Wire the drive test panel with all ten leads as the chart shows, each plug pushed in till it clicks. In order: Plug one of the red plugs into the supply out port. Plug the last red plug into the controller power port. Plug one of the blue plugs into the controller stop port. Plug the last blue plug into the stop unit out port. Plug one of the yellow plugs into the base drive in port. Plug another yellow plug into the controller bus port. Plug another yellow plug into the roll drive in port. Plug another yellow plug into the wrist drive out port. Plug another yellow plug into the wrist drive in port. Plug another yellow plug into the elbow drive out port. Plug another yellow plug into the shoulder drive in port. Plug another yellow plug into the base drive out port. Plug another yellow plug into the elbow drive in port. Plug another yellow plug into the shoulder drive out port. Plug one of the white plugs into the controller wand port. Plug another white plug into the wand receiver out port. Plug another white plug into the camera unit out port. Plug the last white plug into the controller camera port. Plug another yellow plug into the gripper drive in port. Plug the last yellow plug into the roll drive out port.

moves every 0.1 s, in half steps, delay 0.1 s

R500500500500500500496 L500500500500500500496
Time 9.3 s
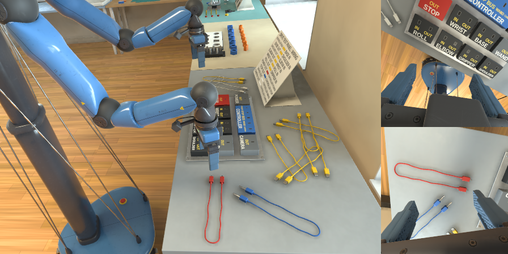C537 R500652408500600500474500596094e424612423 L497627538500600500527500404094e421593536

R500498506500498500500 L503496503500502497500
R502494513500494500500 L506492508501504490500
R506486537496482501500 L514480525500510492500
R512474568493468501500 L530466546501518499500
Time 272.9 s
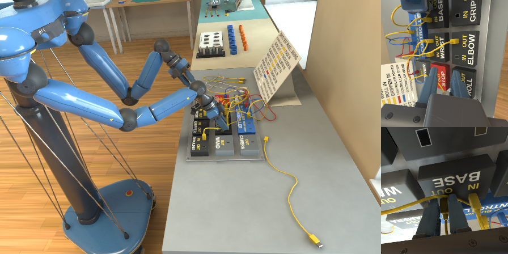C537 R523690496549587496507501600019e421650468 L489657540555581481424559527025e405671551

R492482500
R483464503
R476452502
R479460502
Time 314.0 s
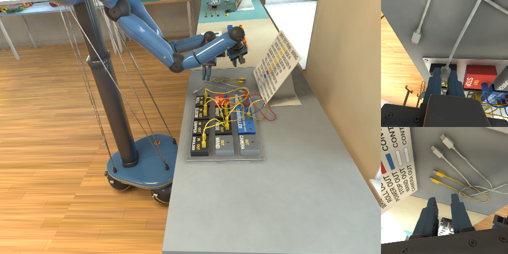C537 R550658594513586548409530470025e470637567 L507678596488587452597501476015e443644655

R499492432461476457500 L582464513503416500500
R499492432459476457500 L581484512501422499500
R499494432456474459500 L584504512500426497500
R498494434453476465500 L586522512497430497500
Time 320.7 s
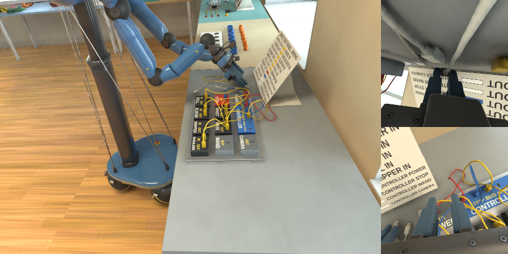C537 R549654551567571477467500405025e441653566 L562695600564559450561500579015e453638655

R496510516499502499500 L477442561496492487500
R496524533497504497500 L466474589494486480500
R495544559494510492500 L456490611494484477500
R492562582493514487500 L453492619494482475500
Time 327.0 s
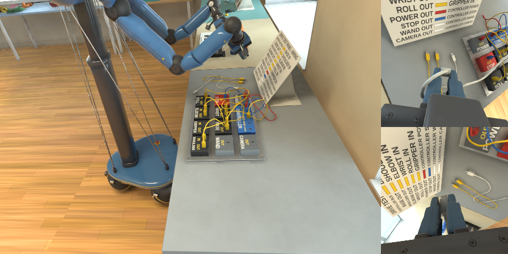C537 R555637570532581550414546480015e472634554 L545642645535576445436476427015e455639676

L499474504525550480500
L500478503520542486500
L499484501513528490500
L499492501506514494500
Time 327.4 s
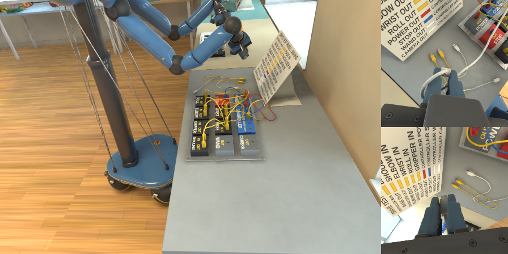C537 R555637570532581550414546480015e472634554 L545637645527581447413497452015e462633675

L500496500503504497500
hold
hold
hold
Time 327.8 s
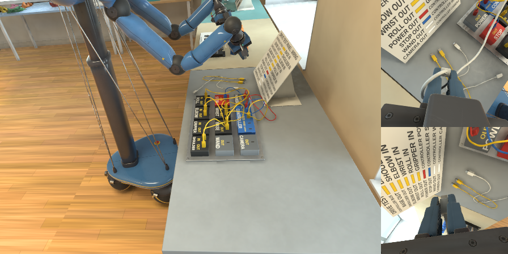C537 R555637570532581550414546480015e472634554 L545637645526581448411500455015e463632675

B501499497
L499500501 B504495487
B507489473
R501502493501500501500 B511483460
B514478449
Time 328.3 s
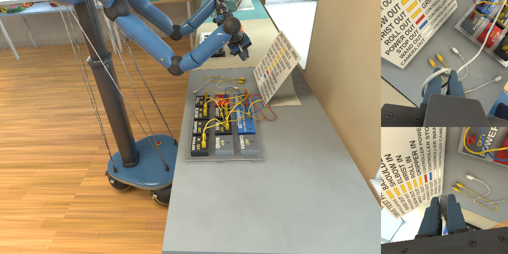C537 R554637562534581548413546483015e471634549 L548636638524581446409500458015e467632670

B516474439
B516471432
B517470429
R496496501 B517471429
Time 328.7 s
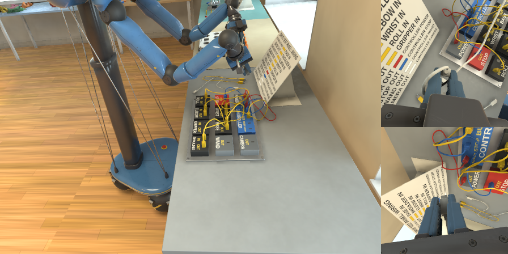C537 R550638520541581542411545500015e464634523 L557637596514581443403500476015e482632643

B517472431
B516474437
B514477445
B511481456
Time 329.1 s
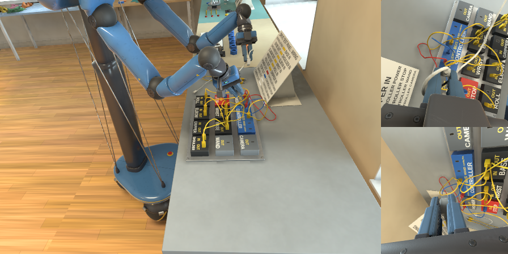C537 R533637476549581532413546519015e451634497 L556637548502581442400500497015e494632610

B508487469
B505493482
hold
hold
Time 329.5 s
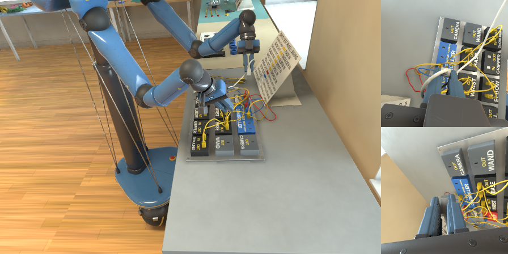C537 R522638455553581527415546528015e443634485 L552637525496582442400500507015e497632593

hold
hold
hold
hold
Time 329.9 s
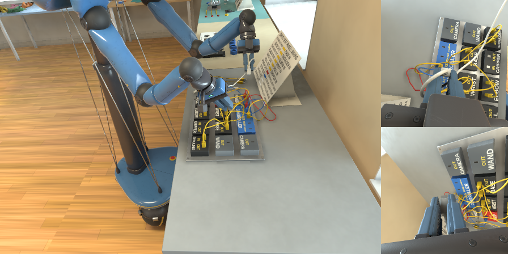C537 R523637457552581526415546527015e443634485 L553637526496581442400500507015e497632594

hold
hold
hold
R500504506 L500504494
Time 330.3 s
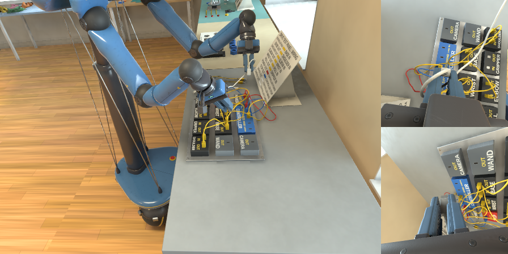C537 R522637456552581527415546527015e443634485 L553637525496581442400500507015e497632593

R500514511501498504500 L501514482
R500534525503494508500 L502532458
R502550541506492511500 L502550438
R503558548506492514500 L503558431
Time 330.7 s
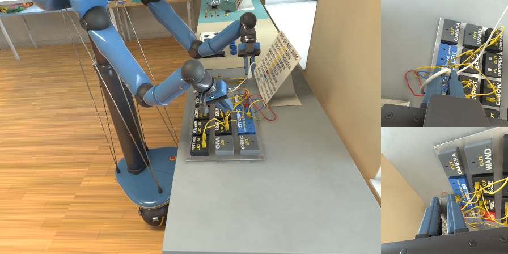C537 R523641459549582529413543526015e443635487 L553641521496581442400500507015e496632592

R503554545506492514500 L506556433
R502538533504496510500 L504538453
R500520517501498504500 L501520476
R499506507
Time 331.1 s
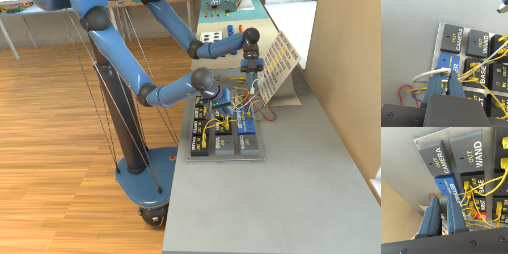C537 R524652468540585534409533523015e443638492 L554652507496581442400500507015e495630586

L499500499
hold
hold
hold
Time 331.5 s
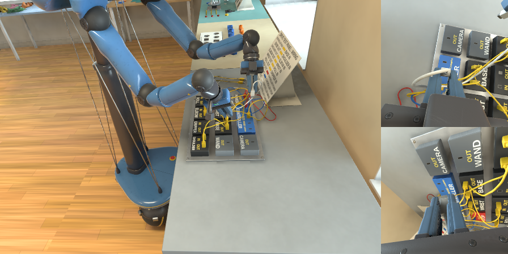C537 R523653469539585535408533523015e443638492 L554653506496581442400500507015e495630586

hold
R499498499
L499498499
R499498499
hold
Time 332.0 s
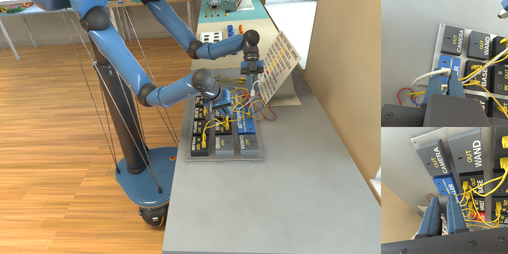C537 R523653469539585535408533523015e443638492 L554653506496581442400500507015e495629586

hold
hold
R500504500503498503500 L500506500
R500514500503496506500 L500514500
R499536501504494513500 L497536500
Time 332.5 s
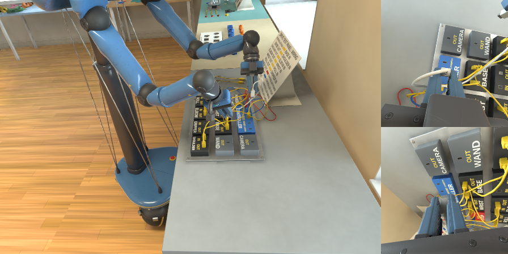C537 R523654469538585536408531522015e444638492 L554654506496581442400500507015e495629586

R499558504507490518500 L496556499
R499574504509486525500 L494574497
R500582503509484528500 L494582497
R499578504509484525500 L496578499
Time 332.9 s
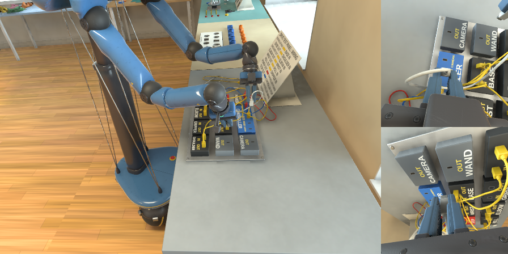C537 R523668469520588544402515515015e447634490 L553668506496581442400500507015e493632587

R497564503507488521500 L496566499
R497540503504492513500 L496542499
R499518501501496507500 L497518500
R499506501 L499504501
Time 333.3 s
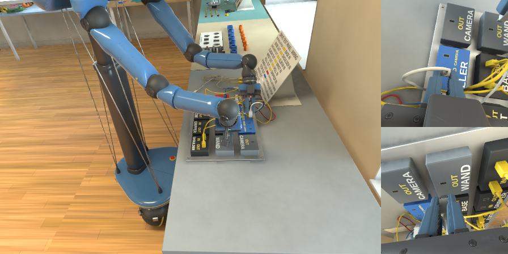C537 R523680470504587550400501507015e455626487 L552680505496581442400500507015e491634588

hold
hold
hold
R500514500 L500514500499500501500
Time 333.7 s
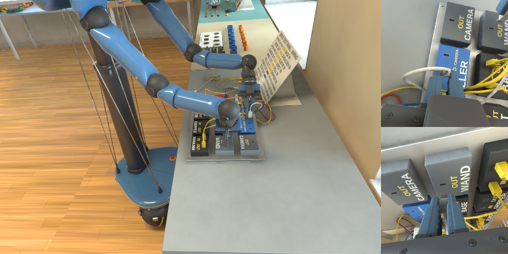C537 R523681470504587550400500507015e456625487 L552680505496581442400500507015e491634588

R499526499 L497526500
R499528499 L497528500
R501524499500500500500 L499524499
R501520499 L500520500
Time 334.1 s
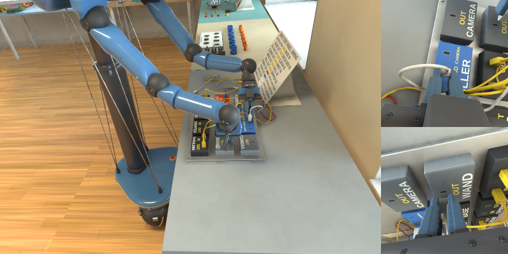C537 R523686470503587550400500507015e456624486 L552686505496581441400499507015e491634588

R500516500 L500518500
R499512501 L499514501
R500510497 L499512501
R500510497 L500512500
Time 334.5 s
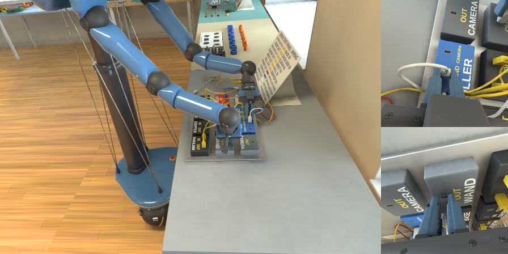C537 R523688470504586550400500507015e457622485 L552688505496580441400500507015e491634588

hold
hold
R500512497 L500516500
R500516497500500503500 L500520500504500501500
